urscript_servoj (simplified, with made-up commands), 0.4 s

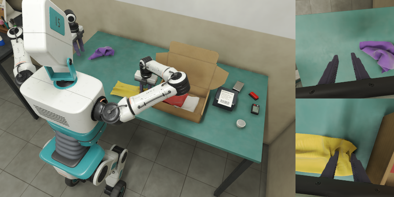R joints 117 47 -125 112 -77 69 -127, 422 -222 16, 0 3 -100, 7 -100 -3, 36. L joints 109 51 -99 90 102 -96 -47, 494 296 128, 0 0 -100, 100 7 0, 39. Torso joints 259. Base. Camera -360 -579 1018, 58 25 -77, 40 -91 1
right: servoj([2.0406, 0.8270, -2.1872, 1.9586, -1.3412, 1.1961, -2.2224])
right: rq_move(183)
left: servoj([1.9094, 0.8839, -1.7275, 1.5719, 1.7849, -1.6777, -0.8141])
left: rq_move(178)
set_torso([0.259])
set_base([0.000, 0.000, 0.0000])

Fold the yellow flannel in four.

right: servoj([2.0847, 0.8219, -2.1445, 1.9580, -1.2878, 1.2555, -2.2202])
set_base([0.000, 0.000, 0.0001])
